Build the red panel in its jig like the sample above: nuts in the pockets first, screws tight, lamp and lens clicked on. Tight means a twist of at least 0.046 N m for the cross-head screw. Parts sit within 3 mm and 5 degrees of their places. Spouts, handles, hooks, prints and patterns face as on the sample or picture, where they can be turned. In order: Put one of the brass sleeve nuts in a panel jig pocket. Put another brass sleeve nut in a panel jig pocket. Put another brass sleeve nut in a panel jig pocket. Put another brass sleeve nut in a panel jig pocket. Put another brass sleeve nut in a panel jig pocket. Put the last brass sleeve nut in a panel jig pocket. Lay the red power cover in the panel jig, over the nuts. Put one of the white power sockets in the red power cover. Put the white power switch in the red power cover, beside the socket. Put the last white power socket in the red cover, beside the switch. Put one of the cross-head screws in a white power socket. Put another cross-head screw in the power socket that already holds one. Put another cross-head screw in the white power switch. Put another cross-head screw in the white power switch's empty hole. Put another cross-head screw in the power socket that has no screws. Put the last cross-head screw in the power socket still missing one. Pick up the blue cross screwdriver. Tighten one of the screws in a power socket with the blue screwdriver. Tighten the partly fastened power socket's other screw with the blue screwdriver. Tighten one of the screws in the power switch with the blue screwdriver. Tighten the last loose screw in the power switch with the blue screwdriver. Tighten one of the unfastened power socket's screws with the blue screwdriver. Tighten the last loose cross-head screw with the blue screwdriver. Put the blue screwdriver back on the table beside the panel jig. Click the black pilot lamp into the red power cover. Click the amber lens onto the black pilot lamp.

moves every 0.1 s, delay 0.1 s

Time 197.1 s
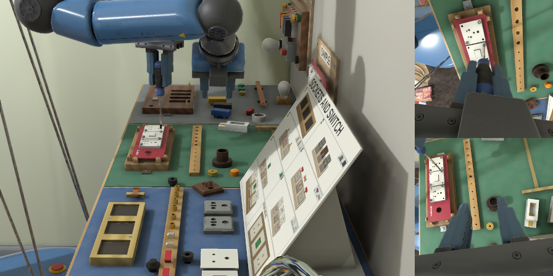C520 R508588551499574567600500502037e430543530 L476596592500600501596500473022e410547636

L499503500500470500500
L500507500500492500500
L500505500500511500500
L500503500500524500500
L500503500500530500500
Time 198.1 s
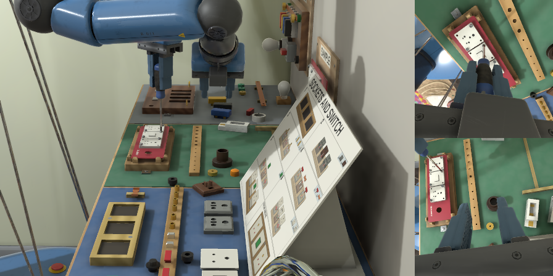C520 R507588551499574567600500502037e430543530 L476597592500600501566500425022e410547636

L500502500500560500500
L500502500500559500500
L500502500500559500500
L500502500500559500500
L499502500500559500500
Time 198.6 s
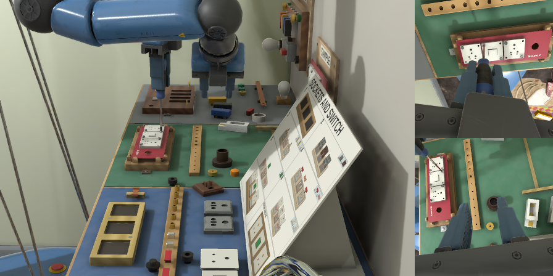C520 R507588551499574567600500502037e430543530 L476597591500600500461500408022e410547636

L499502500500560500500
L499502500500559500500
L499502500500559500500
L499502500500559500500
L499502500499559500500
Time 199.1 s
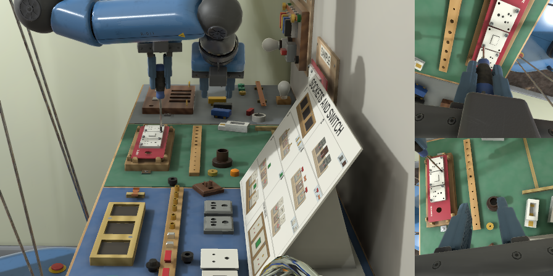C520 R507588551499574567600500502037e430543530 L475597591500600500400500495022e410547636

L499502501499560500500
L499502501500560500500
L499502500500559500500
L500502500500555500500
L500501500500534500500
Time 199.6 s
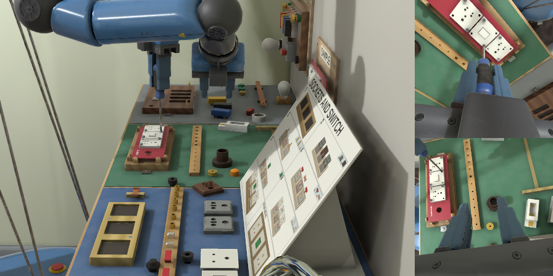C520 R507588551499574567600500502037e430543530 L475597591500600500451500587022e410547636

L500500500499507500500
L500496500499477500500
L500493500500455500500
L500494500500445500500
L500497499500442500500
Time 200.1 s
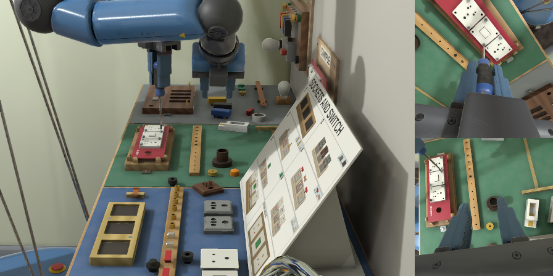C520 R508588551498574567600500502037e430543530 L475595591500600500429500570022e410548636

L500500499500442500500
L501500500500442500500
L501500500500442500500
L500500500500442500500
L500500500500441500500
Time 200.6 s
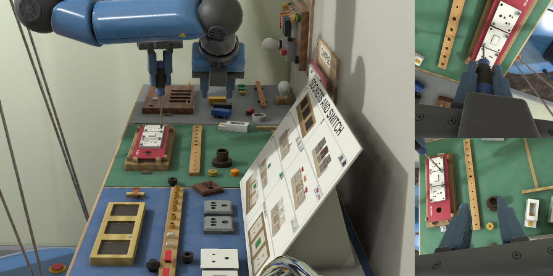C520 R508588551499574567600500502037e430543530 L476595591500600500406500467022e410547636

L500500500500441500500
L500500501500442500500
L500500501500442500500
L500500501500442500500
L500500501500441500500
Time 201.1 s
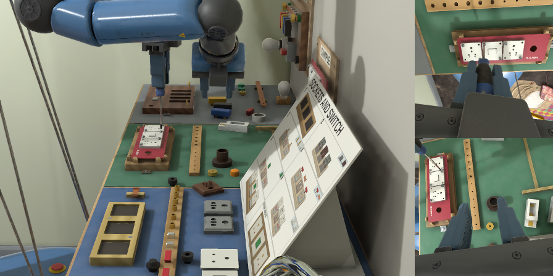C520 R507588551499574567600500502037e430543530 L476595591500600500489500401022e410547636

L500500501499441500500
L500500500499442500500
L499500500500442500500
L499499500500442500500
L499499500500442500500
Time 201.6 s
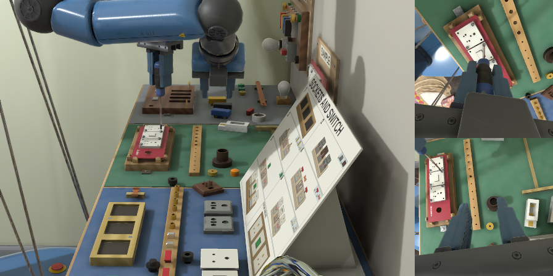C520 R507588551499574567600500502037e430543530 L476596592500600500585500447022e410547636

L499500500500441500500
L500500500500441500500
L500500500500446500500
L499500500500467500500
L499500500500489500500
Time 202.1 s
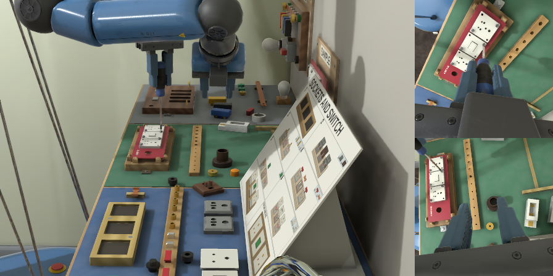C520 R507588551499574567600500502037e430543530 L475596592500600500589500546022e410547636

L500499500500498500500
hold
L500500500
L500503500500501500500
L500506501500506500500
L500505501500526500500
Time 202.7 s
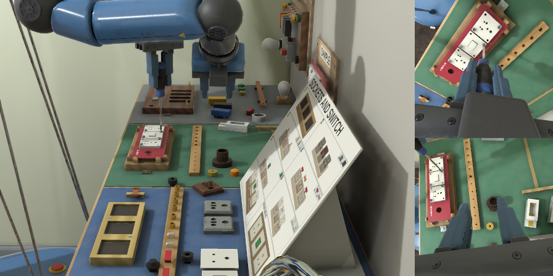C520 R507588551499574567600500502037e430543530 L475596592500600500587500550022e410547636

L500502500500547500500
L500502500500556500500
L501502500500558500500
L501502500500559500500
L500502500500559500500
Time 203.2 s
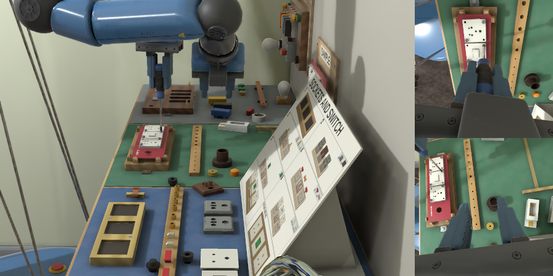C520 R507588551499574567600500502037e430543530 L476597592500600500596500471022e410547636

L500502500500559500500
L500502500500559500500
L500502500500559500500
L500502500500559500500
L500502500500559500500
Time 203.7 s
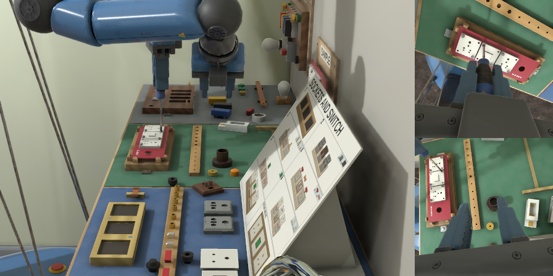C520 R507588551499574567600500502037e430543530 L476597591500600500515500401022e410547636

L500502500500559500500
L499502500500558499500
L499502500500558499500
L499502500500559500500
L500502500500559500500
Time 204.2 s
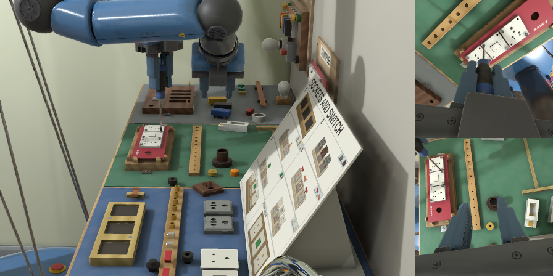C520 R507588551499574567600500502037e430543530 L476597591500600500418500443022e410547636

L499502500500559500500
L499502500500559500500
L499502500500559500500
L499502501500559500500
L499502501499559500500
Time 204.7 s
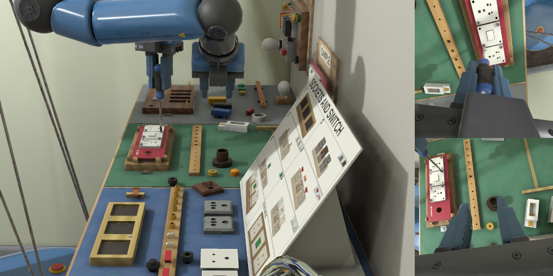C520 R507588551499574567600500502037e430543530 L475597591500600500413500549022e410547636

L499502501499554500500
L500501500500533500500
L500499500500507500500
L500496500500477500500
L500493500500454500500
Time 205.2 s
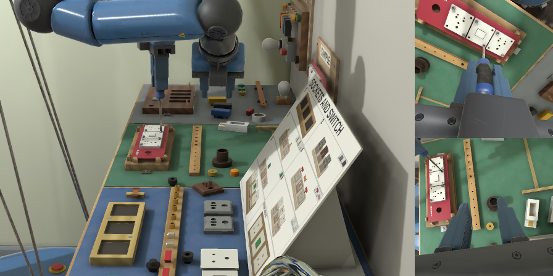C520 R507588551499574567600500502037e430543530 L475597591500600500466500594022e410548636

L500494499500445500500
L500497499500443500500
L500500499500442500500
L501500500500442500500
L501500500500442500500
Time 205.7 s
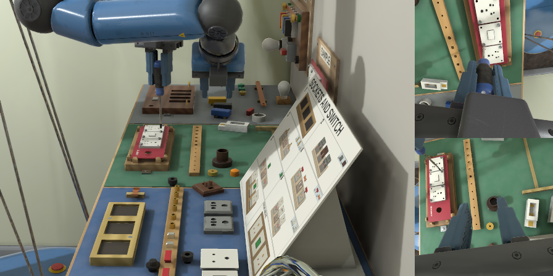C520 R507588551499574567600500502037e430543530 L475595591500600500402500522022e410547636

L500500500500441500500
L500500500500442500500
L500500500500442500500
L501500501500441500500
L501500501500442500500
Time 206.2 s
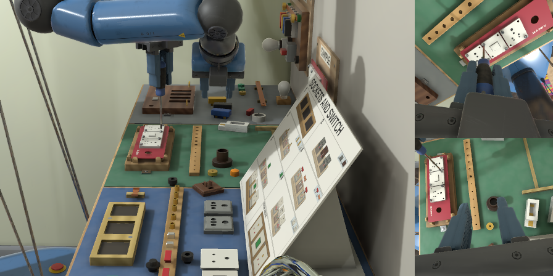C520 R507588551499574567600500502037e430543530 L476595591500600500438500422022e410547636

L500500501500442500500
L500500501500442500500
L499500501500441500500
L499500500500441500500
L499500500500442500500
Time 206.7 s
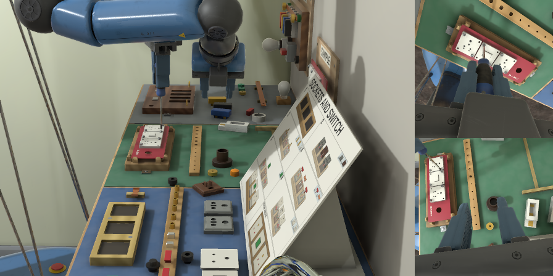C520 R507588551499574567600500502037e430543530 L476596592500600500544500410022e410547636

L500500501500442500500
L500500501500441500500
L499500500500442500500
L499500500500442499500
L499499500500446499500
